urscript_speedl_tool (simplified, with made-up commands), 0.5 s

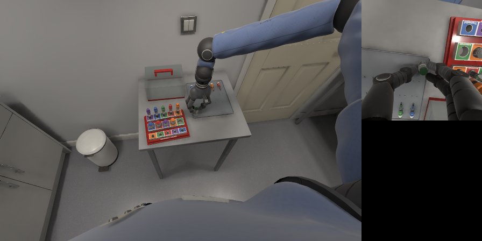R 91 765 569, -4 100 -2, -98 -4 -21, 19, tips 0 -22 176, 15 20 178, -15 20 178. Base. Head -8 57. Camera 1677, 0 84 54, 100 0 0

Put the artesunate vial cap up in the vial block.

speedl(in_tool([0.000, 0.000, 0.000, 0.00, 0.00, 0.00]), a=5)
rq_move(238)
set_thumb([0.000, 0.005, 0.000])
set_index([0.000, -0.004, 0.000])
set_middle([0.000, -0.006, 0.000])
set_base([0.000, 0.000, 0.000])
set_head([0.00, 0.00])
